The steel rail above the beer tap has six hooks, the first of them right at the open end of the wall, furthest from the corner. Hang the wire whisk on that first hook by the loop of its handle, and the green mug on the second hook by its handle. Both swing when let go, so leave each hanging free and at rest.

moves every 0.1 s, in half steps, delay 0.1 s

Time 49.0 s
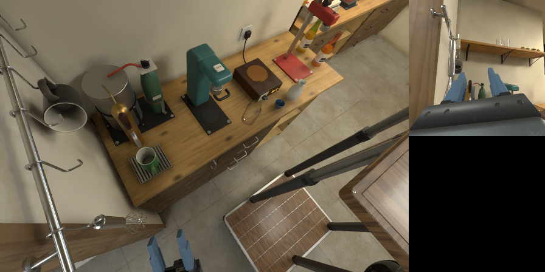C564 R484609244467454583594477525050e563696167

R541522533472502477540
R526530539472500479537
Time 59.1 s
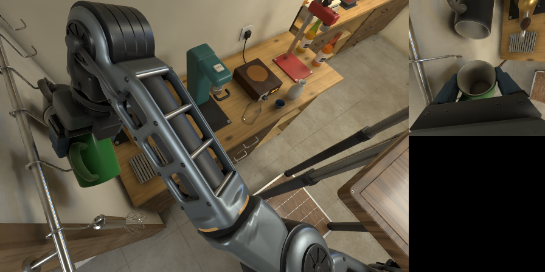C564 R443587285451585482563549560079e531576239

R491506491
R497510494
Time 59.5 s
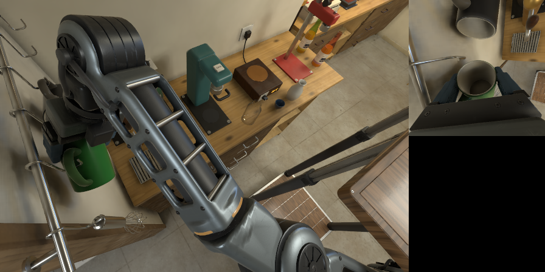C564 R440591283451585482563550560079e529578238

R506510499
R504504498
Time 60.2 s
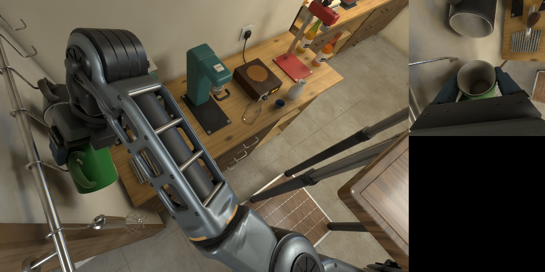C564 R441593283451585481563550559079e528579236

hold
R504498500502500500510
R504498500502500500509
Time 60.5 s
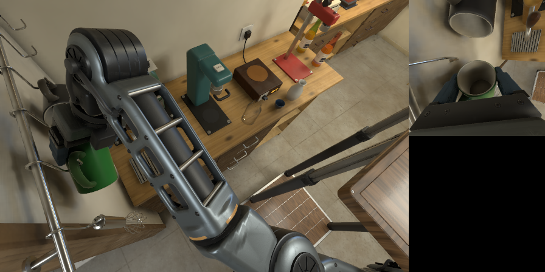C564 R441593283451585481563550559079e528579236

hold
hold
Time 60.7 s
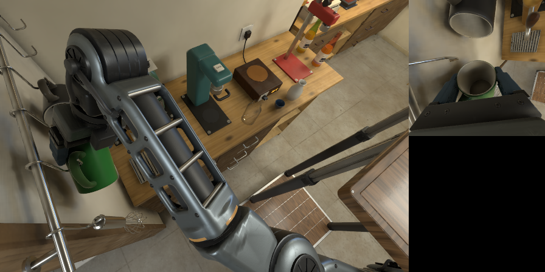C564 R441593283451585482564549559079e528579236

hold
R502496498
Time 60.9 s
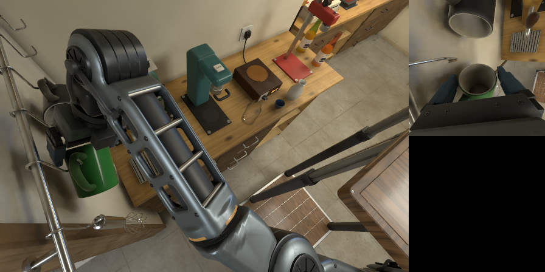C564 R441593284451585482564549559088e528579236

R504494498
R506486503504502504500
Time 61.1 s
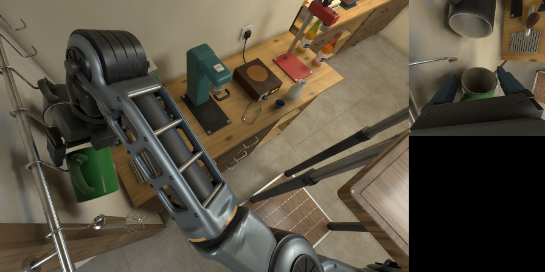C564 R441593283451585482563549560088e528579236

R509476509507506509500
R515464514515512514500
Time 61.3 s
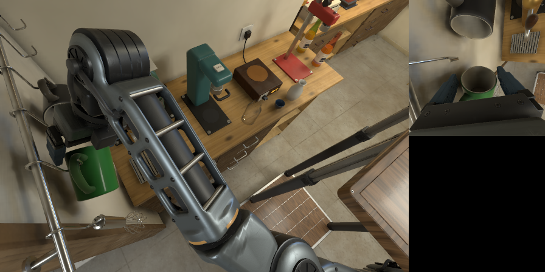C564 R441591284448584485563550559088e528578233

R520452520518516516500
R524448523520516516500e492492443
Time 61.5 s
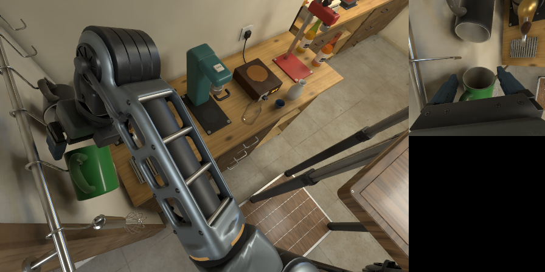C564 R442588286444582491563550559088e527577229

R531450529520518516506
R546466535517520514500e491504453
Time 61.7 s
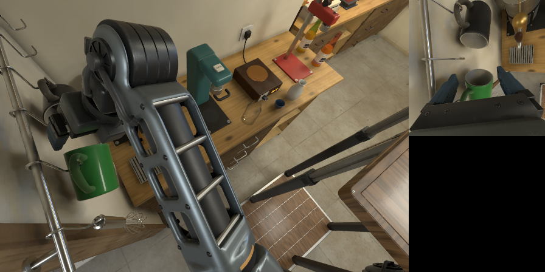C564 R446582290437578504564550559088e526576220

R566480543511522509500e487520468
R581496547506520505500e488522479
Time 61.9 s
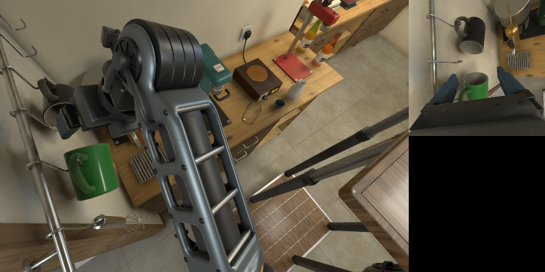C564 R450580294435575510566550556088e526576218

R586508543502518502500e492514485
R575510534500516500500
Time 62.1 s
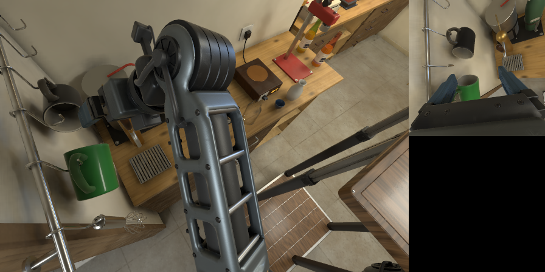C564 R459580299434574516569550552094e525578215

R554508522500510500500
R529504511
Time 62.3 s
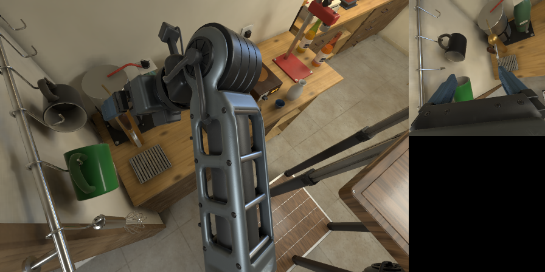C564 R466581302435574520572550548094e524579214

R512498505498502498500
hold
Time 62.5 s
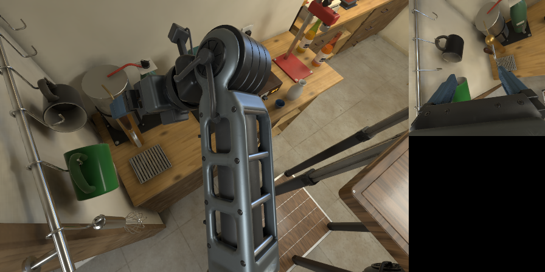C564 R468582303435574520572550548094e524579213

hold
hold
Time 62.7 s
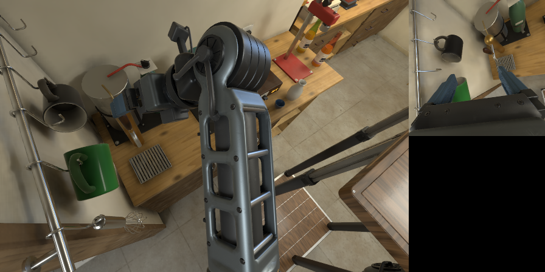C564 R468582303436574520573550547094e524579214

hold
hold
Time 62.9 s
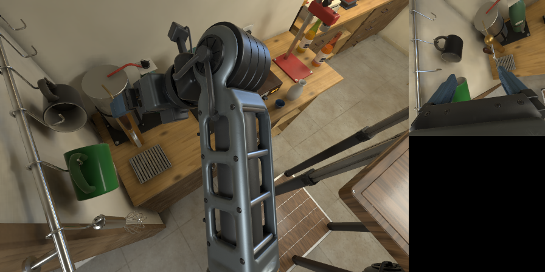C564 R468582303436574520573550547094e524579214

hold
hold
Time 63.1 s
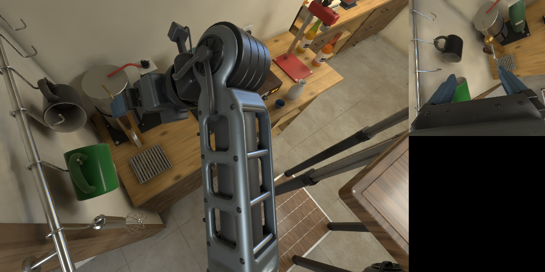C564 R468582303436574520573550547094e524579214

hold
hold
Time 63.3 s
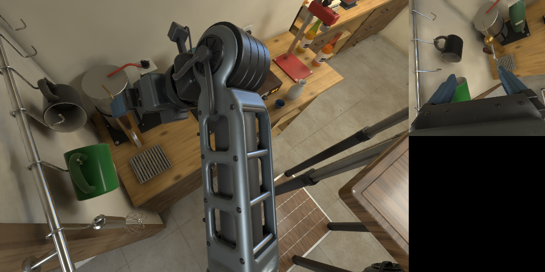C564 R468582303436574520573550547094e524579214

done
